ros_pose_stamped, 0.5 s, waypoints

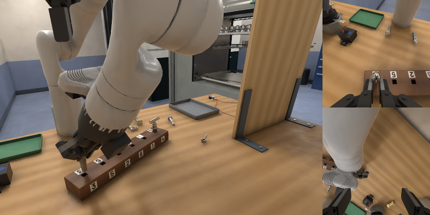R 376 3 313, 0 0 -100, 0 -100 0, 85. L 318 109 97, -64 20 -75, 30 95 0, 9. Camera 574 -149 303, -33 88 -34, 94 34 -3
right_pose: {position: {x: 0.3763, y: 0.0026, z: 0.3133}, orientation: {x: -1.000, y: 0.000, z: 0.000, w: 0.001}}
right_gripper: {position: 0.0853}
left_pose: {position: {x: 0.3177, y: 0.1091, z: 0.0971}, orientation: {x: -0.144, y: -0.923, z: -0.055, w: 0.353}}
left_gripper: {position: 0.0091}

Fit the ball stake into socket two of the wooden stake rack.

right_pose: {position: {x: 0.3763, y: 0.0026, z: 0.3134}, orientation: {x: -1.000, y: 0.000, z: 0.000, w: 0.000}}
left_pose: {position: {x: 0.3416, y: 0.1831, z: 0.1074}, orientation: {x: -0.143, y: -0.923, z: -0.055, w: 0.353}}
left_gripper: {position: 0.0002}
